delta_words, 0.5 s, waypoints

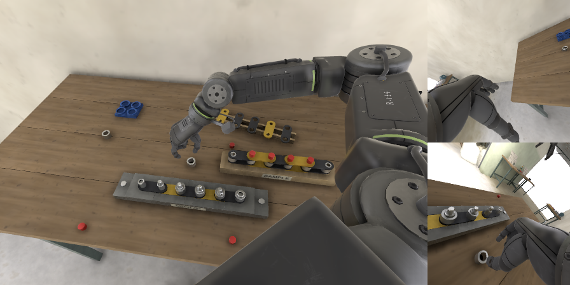R -75 461 332, 0 100 0, -93 -1 -37, 21, tips 13 16 104, 13 63 105, 5 37 62, -9 34 55, -18 33 50. L -566 220 62, 0 100 0, 54 0 -84, 81, tips 13 10 103, 18 -89 104, 3 -90 105, -11 -90 102, -24 -88 86. Base. Head -33 51. Camera 522, 0 78 62, 100 0 0

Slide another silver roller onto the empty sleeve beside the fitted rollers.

R right 8 down 45 away 2 ccw 1 close 1t500500500m500500500r500500500l500500500 L right 0 B500500500
